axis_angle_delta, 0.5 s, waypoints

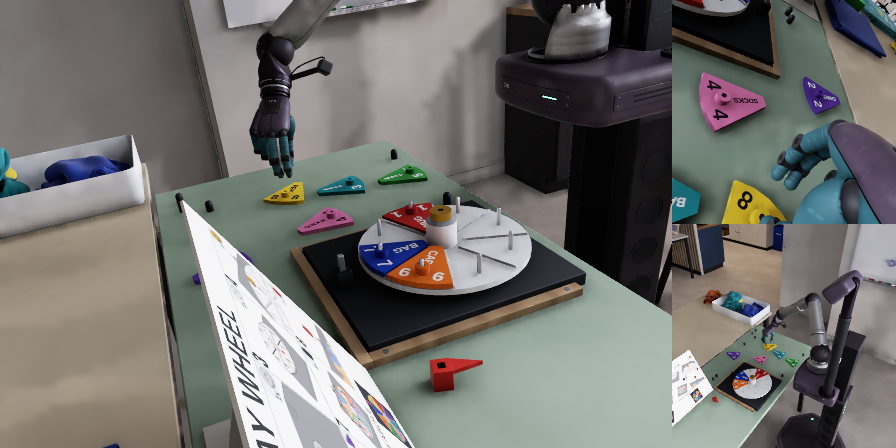R 546 -199 73, 0 0 -100, 47 88 0, 30, tips 15 24 125, 24 70 125, 6 69 126, -10 40 66, -21 39 60. Base. Camera 758 813 448, -25 -86 -45, -93 34 -12

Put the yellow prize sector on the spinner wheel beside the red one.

position: 0.9 -0.9 -1.1; rotation: 0.00 0.00 1.00 23.7; thumb: 0.0 0.1 -0.1; index: 0.0 0.0 0.0; middle: 0.0 0.0 0.0; ring: 0.0 0.0 0.0; little: 0.0 0.0 0.0
base: 0.0 0.0 0.0
